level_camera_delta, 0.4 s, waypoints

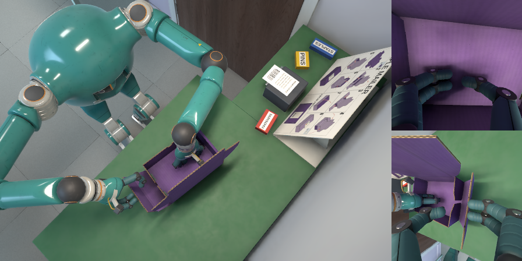R -220 1024 148, 60 80 9, -56 49 -67, 36, tips 0 -27 130, 12 26 130, -12 25 131. L -71 1155 284, 1 100 -8, -77 -5 -64, 15, tips 0 17 129, 12 -15 130, -12 -15 131. Base. Camera 1159, -4 95 32, 100 4 0

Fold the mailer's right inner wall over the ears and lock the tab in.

R479496467505496489499t500500499i500500500m500500500 L499510499499500500502t500500500i500500500m500496507 B500500500
